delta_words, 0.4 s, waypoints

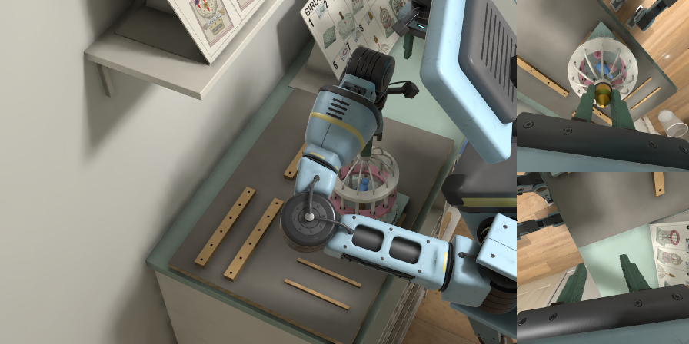R 292 1132 1257, 0 100 0, -81 0 59, 52. L 146 1140 1010, 0 100 0, 0 0 -100, 24. Base. Camera 2196, -5 77 64, 100 6 0

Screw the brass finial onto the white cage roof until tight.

R right 0 tipaway 0 L left 1 down 2 cw 54 close 24 B499500500
